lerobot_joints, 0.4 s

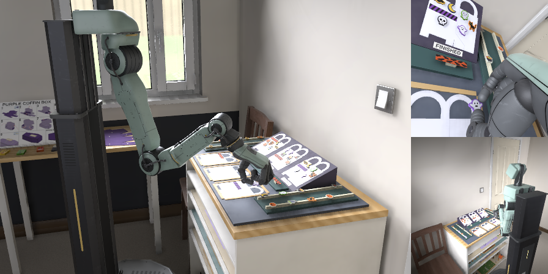R joints 24 11 117 8 -91 -10, 583 -171 39, 2 0 -100, 98 -19 2, 7, tips 22 36 129, 24 72 131, 8 53 83, -14 50 73. Torso joints 601. Base. Camera 495 -1429 619, -7 95 -30, 100 7 -2
{"j1.pos": 24.0, "j2.pos": 11.3, "j3.pos": 117.1, "j4.pos": 8.0, "j5.pos": -90.8, "j6.pos": -10.1, "grip.pos": 6, "thumb_x.pos": 22.4, "thumb_y.pos": 36.4, "thumb_z.pos": 128.9, "index_x.pos": 24.0, "index_y.pos": 71.6, "index_z.pos": 130.6, "middle_x.pos": 7.9, "middle_y.pos": 52.7, "middle_z.pos": 82.7, "ring_x.pos": -13.5, "ring_y.pos": 49.8, "ring_z.pos": 73.4, "t1.pos": 600.5, "forward.pos": 0.0, "left.pos": 0.0, "turn_left.pos": 0.0}

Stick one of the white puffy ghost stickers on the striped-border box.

{"j1.pos": 28.3, "j2.pos": 3.1, "j3.pos": 125.9, "j4.pos": 10.3, "j5.pos": -93.1, "j6.pos": -13.5, "grip.pos": 4, "thumb_x.pos": 22.3, "thumb_y.pos": 37.7, "thumb_z.pos": 127.5, "index_x.pos": 24.0, "index_y.pos": 70.1, "index_z.pos": 129.6, "middle_x.pos": 7.8, "middle_y.pos": 52.7, "middle_z.pos": 82.6, "ring_x.pos": -13.5, "ring_y.pos": 49.8, "ring_z.pos": 73.6, "t1.pos": 600.6, "forward.pos": 0.1, "left.pos": 0.0, "turn_left.pos": 0.0}
